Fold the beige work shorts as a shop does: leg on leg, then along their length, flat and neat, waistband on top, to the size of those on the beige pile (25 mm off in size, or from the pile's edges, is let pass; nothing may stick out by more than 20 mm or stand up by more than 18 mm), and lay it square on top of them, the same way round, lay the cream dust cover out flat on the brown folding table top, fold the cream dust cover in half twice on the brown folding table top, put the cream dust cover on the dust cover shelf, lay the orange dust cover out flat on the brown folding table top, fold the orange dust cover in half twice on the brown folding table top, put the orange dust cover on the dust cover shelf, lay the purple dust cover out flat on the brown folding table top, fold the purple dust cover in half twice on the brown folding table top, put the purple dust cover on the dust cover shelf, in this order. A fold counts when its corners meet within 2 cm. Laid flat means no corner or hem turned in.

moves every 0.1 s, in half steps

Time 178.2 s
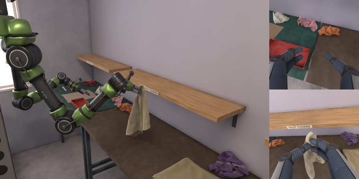C520 R506608537569549554562501421000t500485643i512496645m488496644e411635492 L394659669553567552571499429060t500539645i512461647m488462647e307644582

R530524446493504507500 L497478520
R500542490491502511500 L497488512496496505500
R476554528488502514500
R463562544487502517500 L497498502
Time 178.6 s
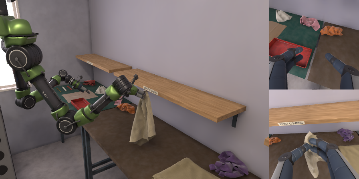C520 R509614532567554551560501420000t500485643i512496645m488496644e412634491 L394657672548571552573500432060t500539645i512461647m488462647e309644586

R460564551486500518500
R459564552487500517500
R455566560488500514500
R449566566489500513500
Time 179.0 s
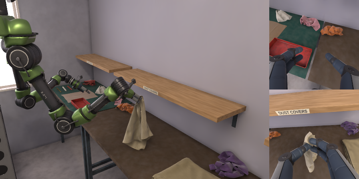C520 R503624540562563547560500420000t500485643i512496645m488496644e407636495 L394657672548571552573500432060t500539645i512461647m488462647e309644586

R444566573491500511500
R442564574493500510500
R442566577493500510500
R442566577493500510500
